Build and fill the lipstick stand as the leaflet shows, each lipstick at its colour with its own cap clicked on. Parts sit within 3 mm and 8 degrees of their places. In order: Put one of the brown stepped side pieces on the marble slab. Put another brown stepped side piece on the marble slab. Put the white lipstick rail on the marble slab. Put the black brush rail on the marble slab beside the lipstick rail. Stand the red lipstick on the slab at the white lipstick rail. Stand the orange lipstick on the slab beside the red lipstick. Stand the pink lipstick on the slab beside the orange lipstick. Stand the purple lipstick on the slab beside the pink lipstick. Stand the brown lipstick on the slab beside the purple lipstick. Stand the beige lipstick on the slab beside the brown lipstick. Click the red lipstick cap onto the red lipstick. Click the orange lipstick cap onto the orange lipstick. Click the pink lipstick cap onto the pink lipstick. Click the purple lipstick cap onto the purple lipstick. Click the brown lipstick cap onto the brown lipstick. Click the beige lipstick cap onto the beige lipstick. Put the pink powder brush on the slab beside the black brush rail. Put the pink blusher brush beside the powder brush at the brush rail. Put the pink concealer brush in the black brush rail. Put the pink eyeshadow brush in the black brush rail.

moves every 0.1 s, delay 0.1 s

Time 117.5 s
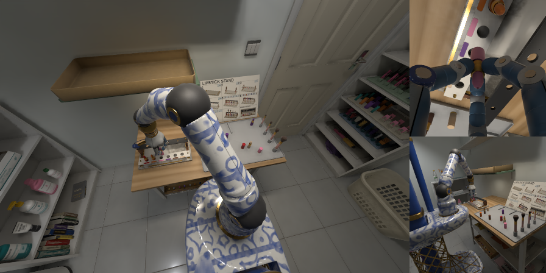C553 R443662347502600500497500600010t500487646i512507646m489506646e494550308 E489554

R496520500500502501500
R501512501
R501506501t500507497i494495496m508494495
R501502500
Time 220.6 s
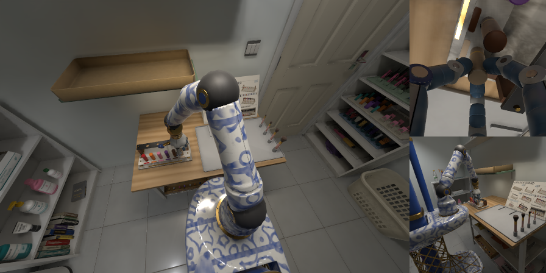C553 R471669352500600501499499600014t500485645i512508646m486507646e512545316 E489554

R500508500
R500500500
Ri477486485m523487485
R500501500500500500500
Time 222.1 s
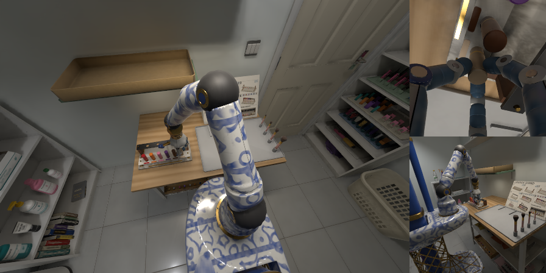C553 R472669352500600502499498600016t500484646i514508647m486508646e513545316 E489554

Rt500499500i501501500m499501500
Rt500498500i501501500m498501500
Ri502501500
hold
Ri503501500m498501500
Rt500499500i502501500
R500499500t500497501i502502500m498501500
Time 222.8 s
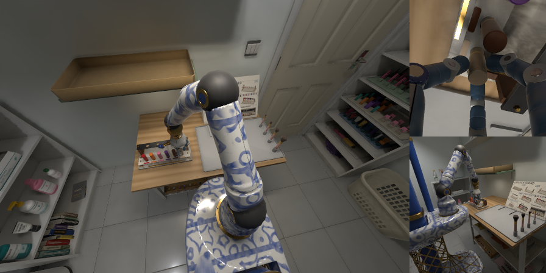C553 R472669352500600502499498600024t500481646i518510647m483510647e513545316 E489554

R500493500t500496501i503502500m497502500
R501485499
R505472499t500493500i506503500m494504500
R511462500t500492500i507504500m493504500
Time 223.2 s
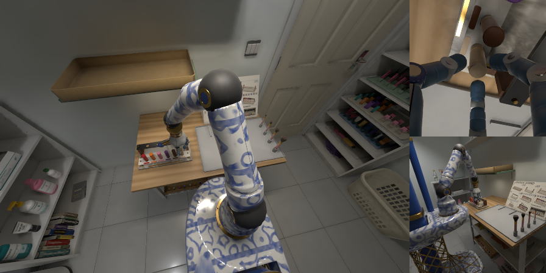C553 R472662352500600502499498600032t500476647i521512647m479512647e515542312 E489554

R524461502t500493500
R537465503
R547474504499500499500
R552483504
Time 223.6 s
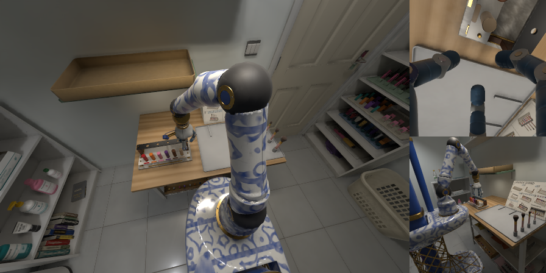C553 R486648353499600502499498600045t500469647i526515647m474515647e526534301 E489554

R554490504
R556495504
R556498504
R556499504
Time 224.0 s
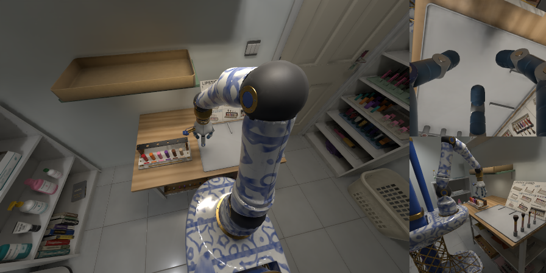C553 R510645354499600501499499600045t500469647i527515647m474515647e533531294 E489554

R556499504
R556500504
R555500505
R555500504
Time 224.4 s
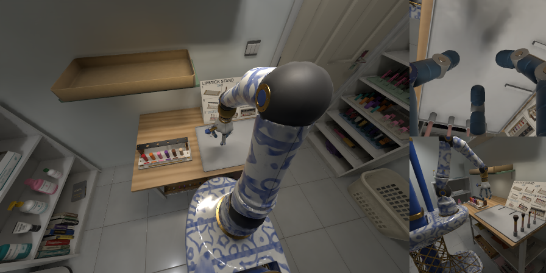C553 R534645355499600501499499600045t500469647i527515647m474515647e539530292 E489554

R556500504
R556500504500500498500
R555500504
R555500504
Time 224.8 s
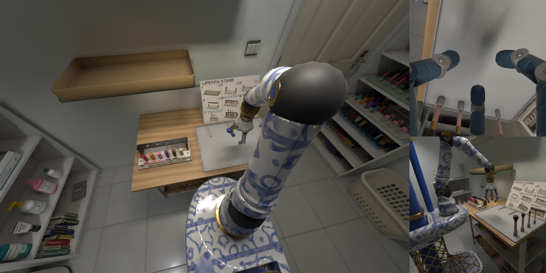C553 R561645357500600501499499600045t500469647i527515647m474515647e545531294 E489554

R556500504
R556500504
R554500504
R555500503499500499500
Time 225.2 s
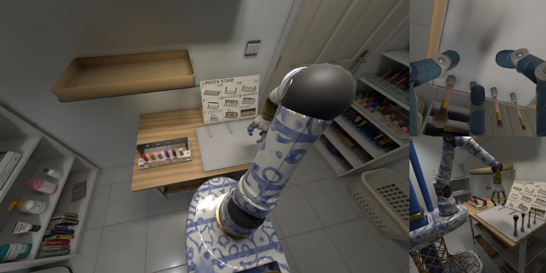C553 R582645358499600500499500600045t500469647i527515647m474515647e553534299 E489554

R555500504e526512510
R555500504
R551500503
R546500503
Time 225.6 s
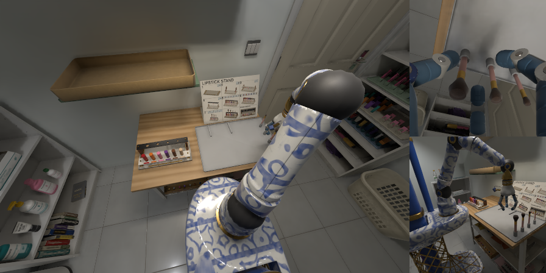C553 R605645359499600499499501600045t500469647i527515647m474515647e565540303 E489554

R536501503
R526503502
R515503501
R506503500
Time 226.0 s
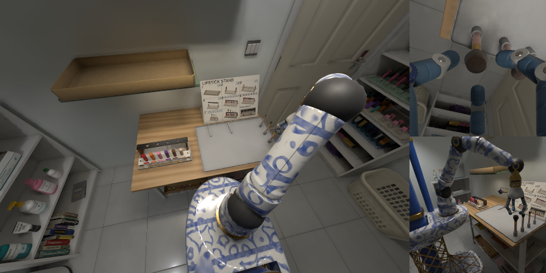C553 R617646360500600499499501600045t500469647i527515647m474515647e571544306 E489554

hold
hold
hold
R500509501
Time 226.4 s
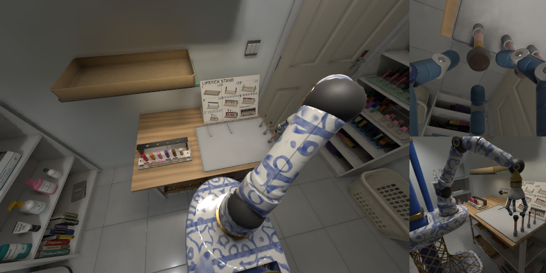C553 R618646360500600500499500600045t500469647i527515647m474515647e571544306 E489554

R500519501
R500524501
R500523500
R500523500
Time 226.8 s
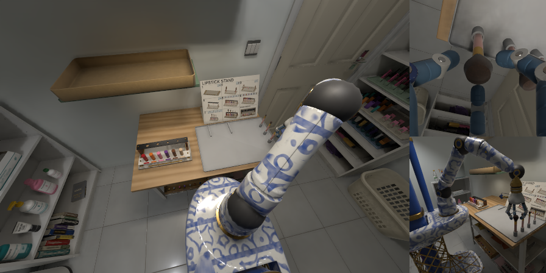C553 R618656360500600499499501600045t500469647i527515647m474515647e574547309 E489554

R500522500t500503500i497499500m502499500
R500516500t500505500i495497500m504497500
R500510500t500505500
R500504500t500505500i496497500m504497500
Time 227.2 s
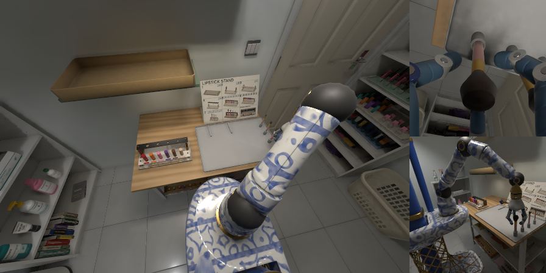C553 R618663360500600499499501600036t500474647i522513647m477513647e576550311 E489554

Rt500505500i495497500m504498500
Rt500505500m504498500
Rt500505500i495497500m504498500
Rt500505500i495497500m504498500
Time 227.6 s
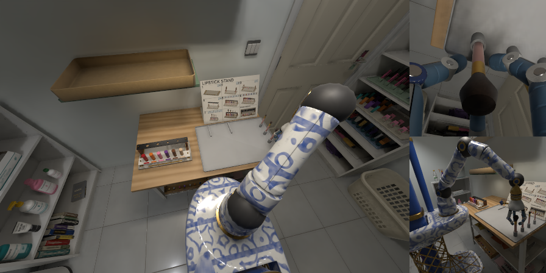C553 R618663360500600500499500600025t500480647i518510647m481511647e576550311 E489554

Rt500505500i495497500m504498500
Rt500505500i495497500m504498500
Rt500505500i495497500m504498500
Rt500505500i495497500m505497500
